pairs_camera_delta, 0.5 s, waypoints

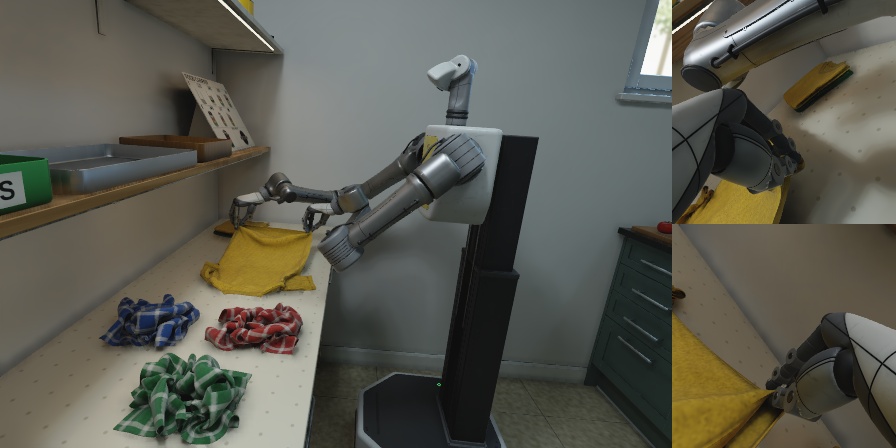R -386 3 1454, -40 89 22, -83 -25 -50, 0, tips 17 42 135, 26 54 136, 5 52 136, -11 52 131. L -96 24 1441, -39 84 37, 83 50 -26, 0, tips 19 -52 132, 27 -58 136, 6 -57 135, -11 -52 131. Base. Camera 1313, 7 -96 -26

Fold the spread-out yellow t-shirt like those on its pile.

R: position x=-4 y=+46 z=+39 rotation rx=+0.2 ry=+2.7 rz=-10.1 grip=+1 thumb thumb_x=+6 thumb_y=+41 thumb_z=-21 index index_x=-8 index_y=-23 index_z=-12 middle middle_x=+0 middle_y=-13 middle_z=-7 ring ring_x=+0 ring_y=+1 ring_z=+0 | L: position x=-1 y=+50 z=+40 rotation rx=-2.2 ry=+2.4 rz=-5.3 thumb thumb_x=+3 thumb_y=-29 thumb_z=-17 index index_x=-7 index_y=+24 index_z=-12 middle middle_x=-1 middle_y=+11 middle_z=-6 ring ring_x=+0 ring_y=+0 ring_z=+0 | base forward=+0 left=+0 turn_left=+0.0
